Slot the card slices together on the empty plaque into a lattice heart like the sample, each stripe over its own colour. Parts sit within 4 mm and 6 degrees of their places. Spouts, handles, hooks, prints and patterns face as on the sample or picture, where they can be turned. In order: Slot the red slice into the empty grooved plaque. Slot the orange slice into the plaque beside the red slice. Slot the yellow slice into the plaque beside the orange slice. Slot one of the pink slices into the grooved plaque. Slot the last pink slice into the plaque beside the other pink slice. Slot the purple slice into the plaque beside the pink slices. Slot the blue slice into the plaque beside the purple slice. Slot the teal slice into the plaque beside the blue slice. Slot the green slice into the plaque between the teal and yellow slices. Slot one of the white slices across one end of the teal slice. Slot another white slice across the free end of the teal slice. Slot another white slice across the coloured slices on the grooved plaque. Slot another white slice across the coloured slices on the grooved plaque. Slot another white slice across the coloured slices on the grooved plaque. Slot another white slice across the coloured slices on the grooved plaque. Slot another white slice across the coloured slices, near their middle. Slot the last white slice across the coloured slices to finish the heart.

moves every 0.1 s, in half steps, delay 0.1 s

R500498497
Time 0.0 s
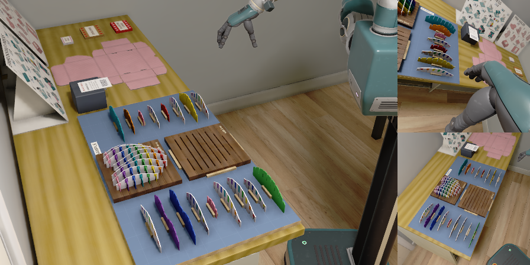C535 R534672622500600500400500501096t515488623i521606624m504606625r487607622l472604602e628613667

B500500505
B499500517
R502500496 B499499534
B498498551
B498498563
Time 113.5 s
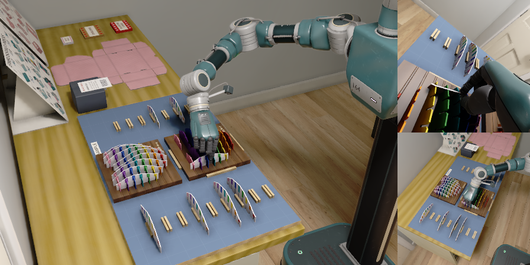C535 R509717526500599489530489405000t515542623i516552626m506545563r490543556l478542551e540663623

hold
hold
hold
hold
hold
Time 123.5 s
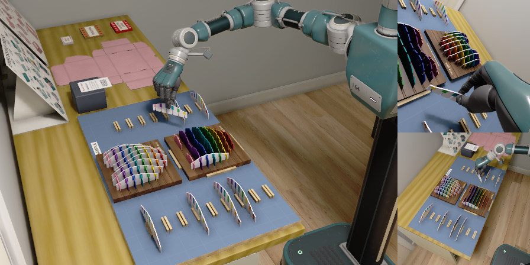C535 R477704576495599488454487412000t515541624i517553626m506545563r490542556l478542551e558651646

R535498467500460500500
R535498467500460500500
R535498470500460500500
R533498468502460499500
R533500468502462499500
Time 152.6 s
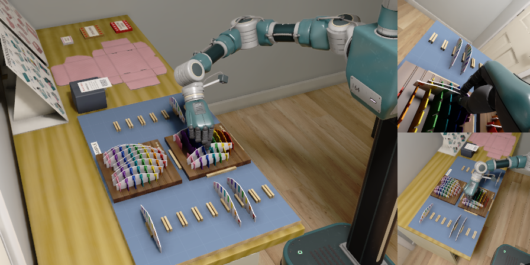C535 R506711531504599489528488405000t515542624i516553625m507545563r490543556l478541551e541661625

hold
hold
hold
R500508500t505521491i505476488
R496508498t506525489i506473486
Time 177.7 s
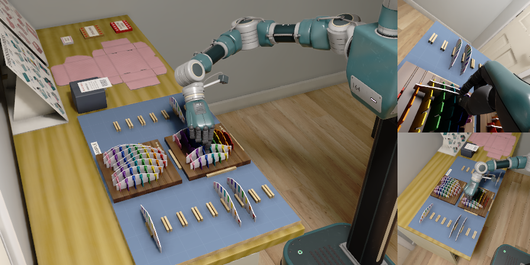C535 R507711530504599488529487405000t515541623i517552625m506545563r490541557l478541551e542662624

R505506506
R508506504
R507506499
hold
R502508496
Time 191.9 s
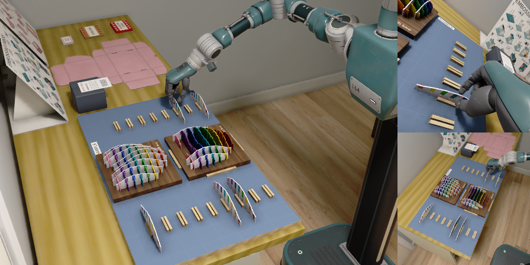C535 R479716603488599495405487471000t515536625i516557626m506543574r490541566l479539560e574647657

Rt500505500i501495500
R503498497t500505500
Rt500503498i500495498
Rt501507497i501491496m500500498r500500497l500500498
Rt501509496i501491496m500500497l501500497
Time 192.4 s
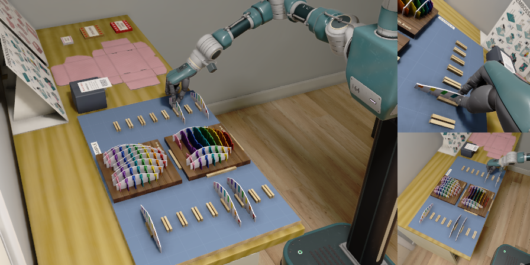C535 R479717603488599495405487471000t515539625i517552626m506543574r490541566l479539559e574647657

R502496499500498500500t501511496i501495498m500500497
R503482497500496500500t501510497m500500497r499500497l501501497
R503462495500492500500m500500497
R509432485500482500500
R513416474500470500500i500497498m500500497r500501497l500500498
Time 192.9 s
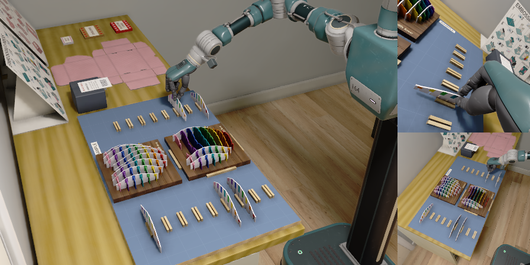C535 R480712602488599494406487467000t515538625i517550625m506543569r490541561l479540555e575647657

R516424459500462500500
R518448449500458500500m500500497r500501497l500500498
R519474447500458500500
R520492445500460500500m500501497r500501498l500501498
R520498445500460500500
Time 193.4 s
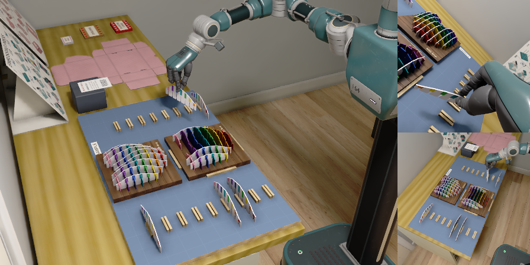C535 R483698591491599491423487438000t515538625i517550625m506543565r490542558l479540553e575646657

R521500447500460500500e473504489
R521500447500460500500e470502485
R520498445500460500500
R520498445500460500500
R520500445500460500500
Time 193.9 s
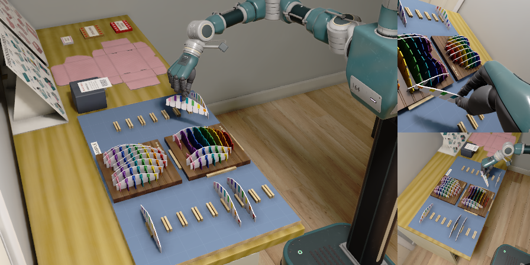C535 R488698577494599488450487414000t515538625i517550625m506544563r490542557l478541551e568647654

R521500447500460500500t502511496m500501499r500501499l500501499
R520498445500462500500
R519498447500462500500
R519498447500460500500
R518500452500460500500
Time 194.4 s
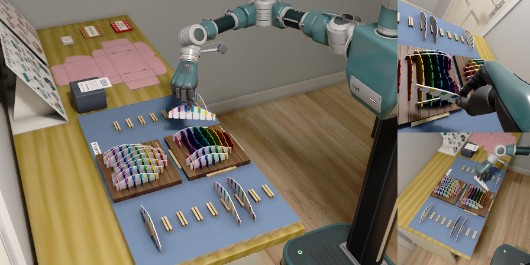C535 R493698564499599487483487402000t515538624i517550625m506545562r490543556l478542551e559651647

R517498458500460500500
R513498472500460500500
R506498485500462500500
R503498495500466500500
R503498497500470500500
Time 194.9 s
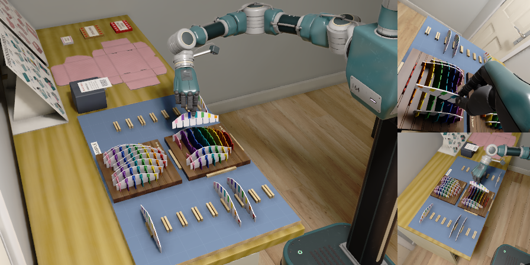C535 R496698556503599487518487402000t515538624i517550625m506545562r490543556l478542551e550654638

R503498497500482500500
hold
R503500500
hold
hold
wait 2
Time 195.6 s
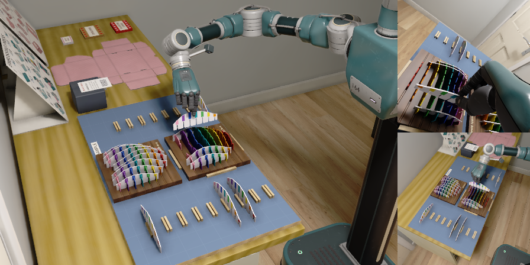C535 R496698556504599488528487405000t515538624i517550625m506545562r490543556l478542551e547655634

R503500500
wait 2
R502498499
hold
R503500497503500500500
R503502495507500502500
R505504491509500505500
R504504489511502504500e492488493
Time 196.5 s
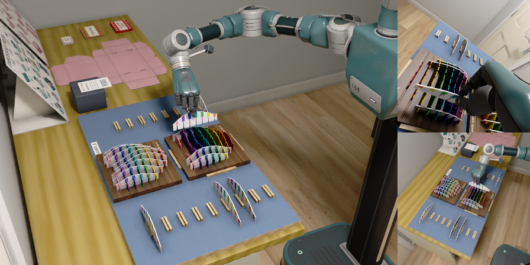C535 R496699556504599490528489405000t515538624i517550625m506545562r490543556l478542550e547655634

R504502492508502504500e492488493
Re497498497
R504500499501500502500
R504500499
hold
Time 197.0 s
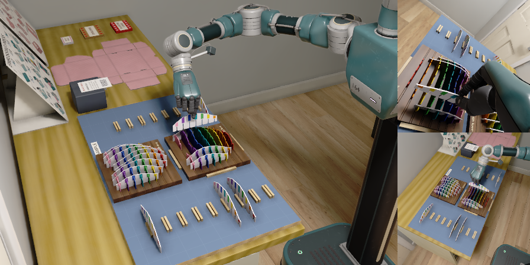C535 R496700555501600495528495404000t515538624i517550625m506545562r490543556l478542550e546654633

R502500499
R503502497
R503506497
R504508499
R503508500
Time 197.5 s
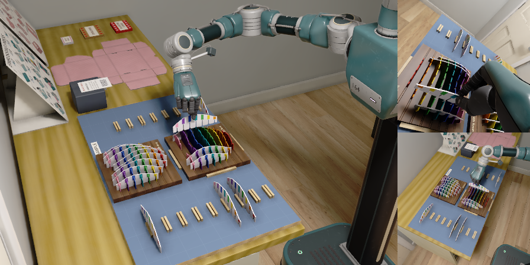C535 R496701555501600495528495404000t515538624i517550625m506545562r490543556l478542550e546654633

R503508500
R502506499
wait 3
R504498499
hold
R502500499
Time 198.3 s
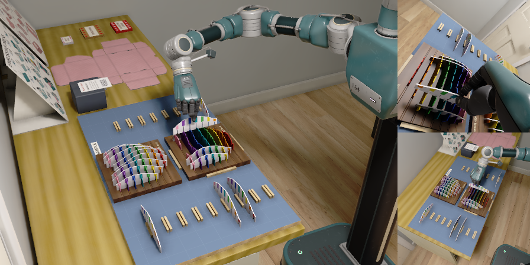C535 R496702555501600495528495404000t515538624i517550625m506545562r490543556l478542550e546655633

R502502499
R503504497
R504504499
R503506500
R502508499
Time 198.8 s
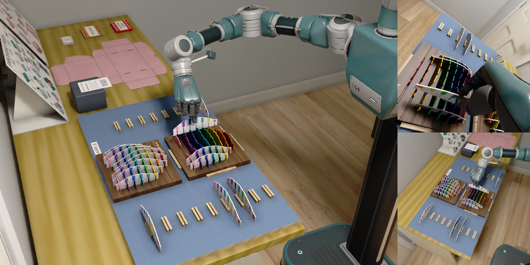C535 R496703555501600496528495404000t515538624i517550625m506545562r490543556l478542550e546655633

R502510499
R503510497
hold
hold
hold
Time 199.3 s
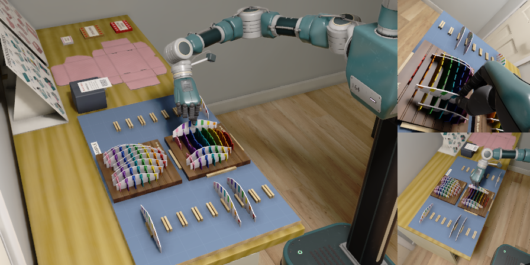C535 R496705555501600495528495404000t515538624i517550625m506545562r490543556l478542550e546656633

R503500500502500499500
R502500499502500496500
R502502499503500495500
R502504499
R503504500
R503504500
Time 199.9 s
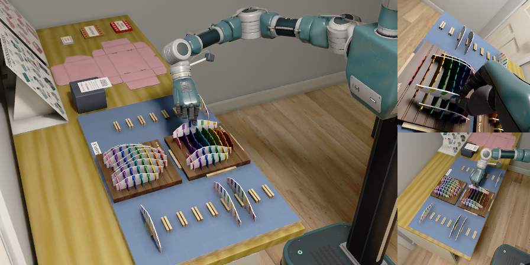C535 R496706555504600497528496404000t515538624i517550625m506545562r490543556l478542550e545656632

R502504499
R502506499
R502506499
R503506500
R502498499
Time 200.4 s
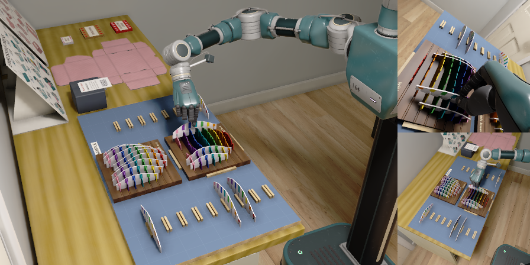C535 R496707555504600497528496404000t515538624i517550625m506545562r490543556l478542550e545657632

hold
hold
R504500499
hold
hold
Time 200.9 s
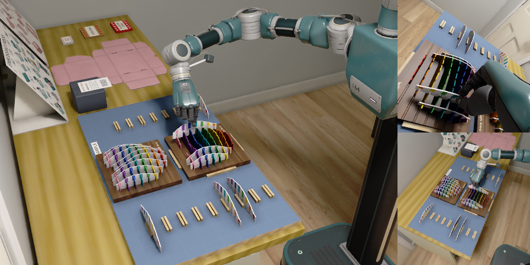C535 R496707555504600497528496404000t515538624i517550625m506545562r490543556l478542550e545657632

R502498499
R503496497500498497500
R503494497501498494500
R503496497502498493500
hold
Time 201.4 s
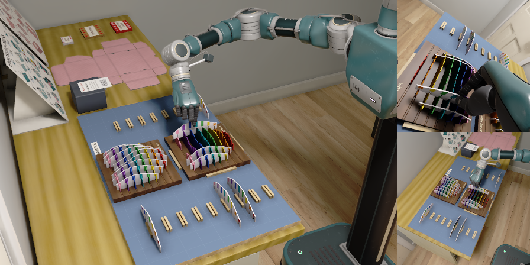C535 R496707555506600497528496404000t515538624i517551625m506545562r490543556l478542550e545657631

hold
hold
hold
hold
R502500499
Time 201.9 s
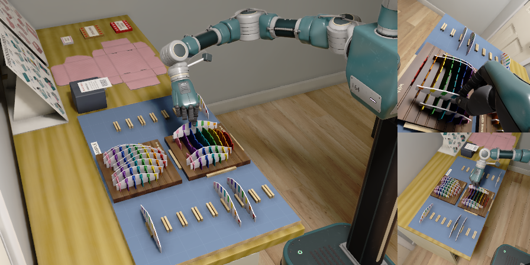C535 R496706555508600498529496404000t515539624i517551625m506545562r490543556l478542550e544657630

R502502499
R502504499
R503504500
R503504500
R503506500
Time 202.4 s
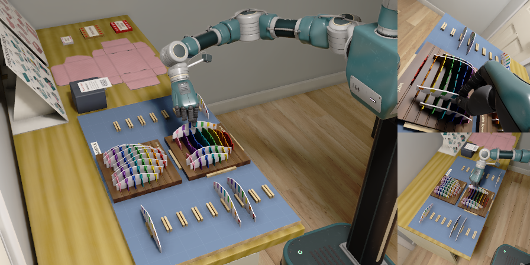C535 R496707555508600498529496404000t515539624i517551625m506545562r490543556l478542550e544657630

R502508499
hold
R503506497
R504506499
R503506500
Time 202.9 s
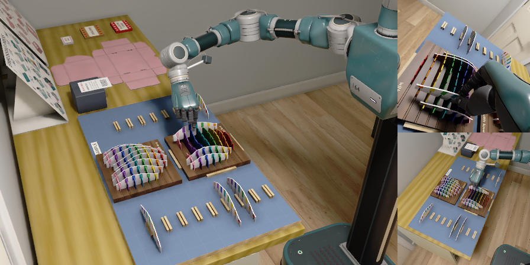C535 R496709555508600498529496404000t515539624i517551625m506545562r490543556l478542550e544657630

R503504500
R502504499
R502506499
R503498500
hold
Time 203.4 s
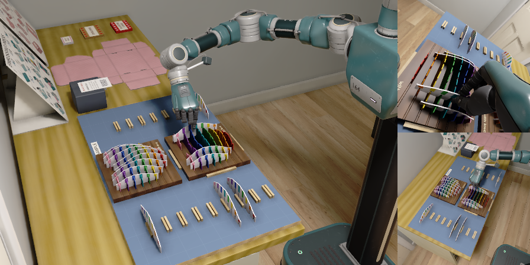C535 R496709555508600498529496404000t515539624i517551625m506545562r490543556l478542550e544658630

R504498499
hold
hold
hold
hold
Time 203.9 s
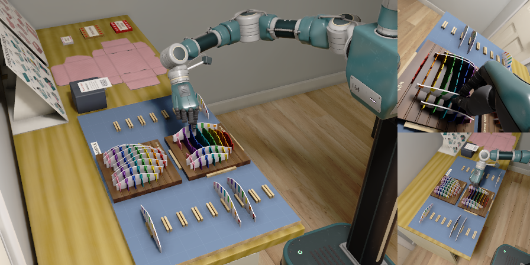C535 R496709555508600498529496404000t515539624i517551625m506545562r490543556l478542550e544658630

R503498500495500504500
R503496500495500507500
hold
R503498497
R503502497t503511497i501496498
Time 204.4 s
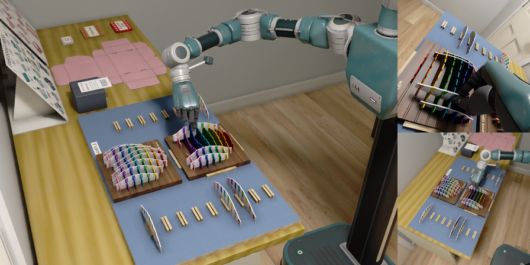C535 R496709555505600496529495404000t515539624i517551625m506545562r490543556l478542550e545658631

hold
R502504499
R504506499
R504506499
R502498499
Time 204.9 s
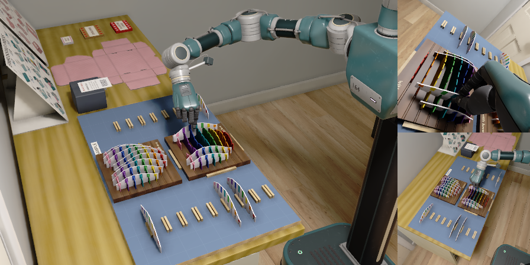C535 R496709555505600496529495404000t515539624i517551625m506545562r490543556l478542550e545658631

hold
hold
R504500499
hold
hold
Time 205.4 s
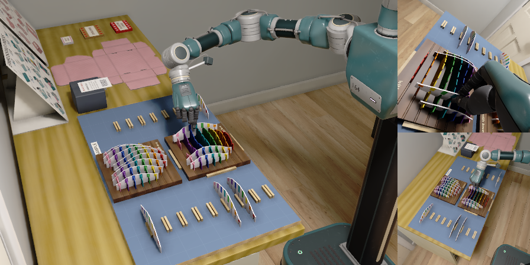C535 R496709555505600496529495404000t515539624i517551625m506545562r490543556l478542550e545658631

hold
R504498499498500501500
R504496499
R504494499498500504500
R503494497497500505500
hold
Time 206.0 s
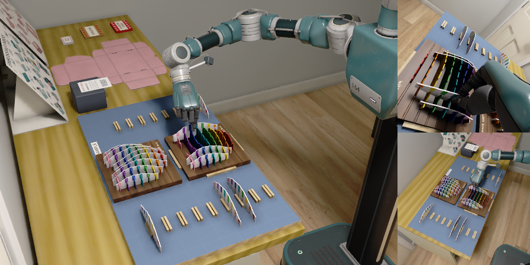C535 R496709555504600495529494404000t516539624i517551625m506545562r490543556l478542550e546658632

hold
hold
hold
hold
R502502499t502516494i501491496m500500501l501500501
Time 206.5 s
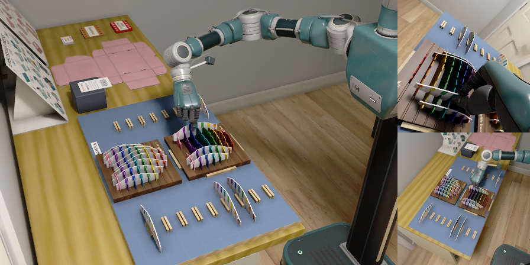C535 R496708555503600494529493405000t516539624i517551625m506545562r490543556l478542550e546658633

R500504497t503522491i502485493
R499504496i503485493
R499504496i503486493
R500504497
R500506497
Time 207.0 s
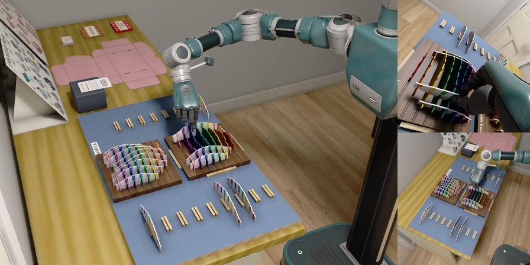C535 R495709554503600494529493405000t515539624i517550625m506545563r490543556l479542551e546658632

Ri501483492m500500499
R503504497
R506504498
R507504499
R507504499
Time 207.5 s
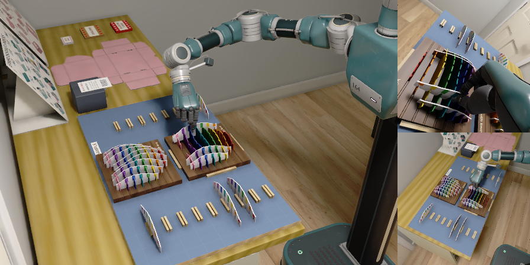C535 R495709555502600494529493405000t515542623i516553625m506545562r490543556l479542551e546658632

R509504498
hold
hold
hold
R506500501500504500500
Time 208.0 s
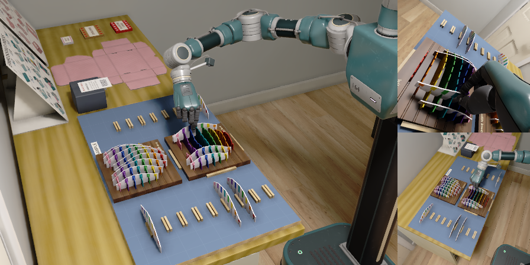C535 R496709555502600494529493405000t515542623i516553625m506545562r490543556l479542551e546658632

R506496501500506500500t504518492
R507496502500506500500
R504496502500506500500
hold
R503498500
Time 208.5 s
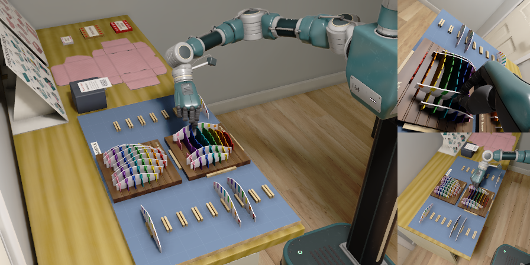C535 R496709555502600494525493403000t515542623i516553626m506545562r490543556l479542551e547658634

hold
hold
hold
hold
R503496500
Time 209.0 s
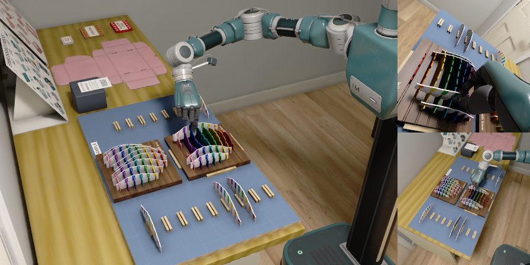C535 R496709555502600494524493403000t515543623i516553626m506545562r490543556l479542551e547658634

hold
hold
hold
hold
R502500499
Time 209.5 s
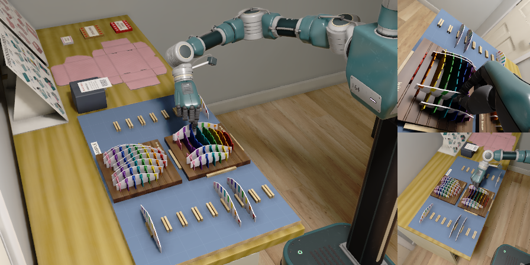C535 R496709555502600494524493403000t515543623i517553626m506545562r490543556l479542551e547658634

R502500499500498500500
R502502499500496500500
R502502499501494502500t504517493i503481492
R502502499
R502502499
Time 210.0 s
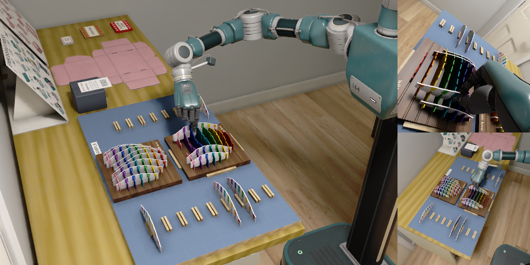C535 R496709555502600494527494404000t516543623i518553626m506545562r490543556l479542551e547658634

Ri501480491
hold
hold
Rt501508497i500489496
Rt501500500i501500500
R504500499t501499500i501501500
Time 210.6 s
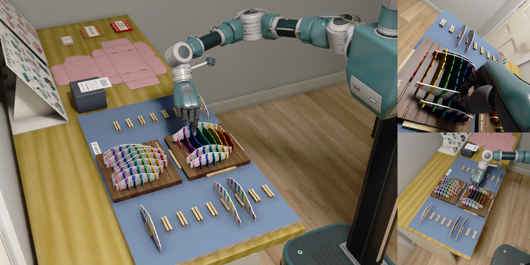C535 R496709555502600494527494404000t516542623i518554626m506545562r490543556l479542551e547658633

Rt501499500i501502500
Rt500498500i500502500
Rt500498500i500502500
R503496497t500497500i500503500
hold
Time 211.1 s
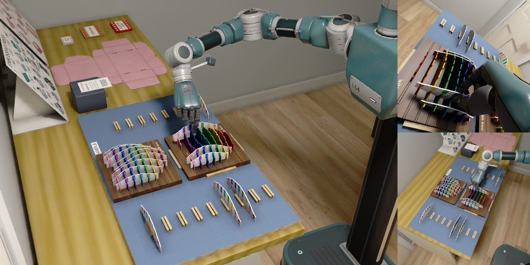C535 R496709555502600494527494404000t516539624i519557626m506545562r490543556l479542551e547658633

Rm500500501r500499501
Rt500499500i498501499m500499505r500498503l500498503
Rt500498500m500498507r500499503l500499503
R503496497t499498501i497500500m500498508r500498506l501498505
R503484497m500500506r500500504l500499503
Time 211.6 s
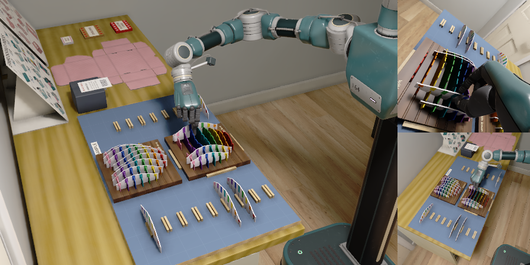C535 R496709555502600494527494404000t516536624i517559625m506543568r490542559l478541554e547658633

R504470499m500500505r500500504l500500503
R508456504499500498500m500500502r500500502l500500502
R516454507m500500502r500500502
R533476515495500497500r500500502l500500502
R546504522492498496500r500500502l500500501
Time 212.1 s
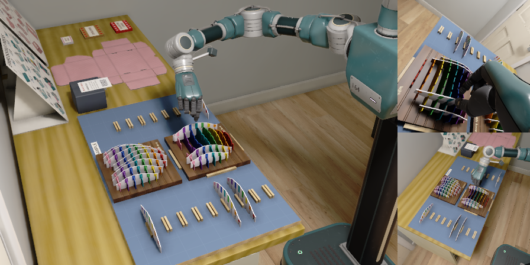C535 R498701556503600493527493404001t515535625i516559626m506543574r490541564l478540558e547656635

R544522523492498496500
R533522515494498499500r500499501l501499501
R518514506
R507504499
R503500497499500498500
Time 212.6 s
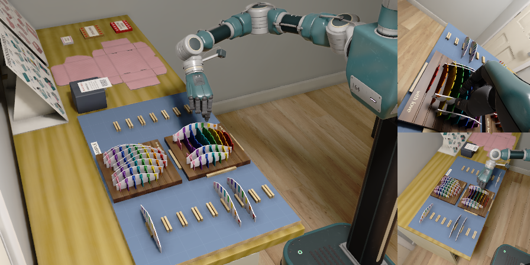C535 R506705560504599488528487405001t515535625i516559626m506543574r490540566l479539560e554656642

hold
hold
R503510500
R502520499
R502524499e499500498
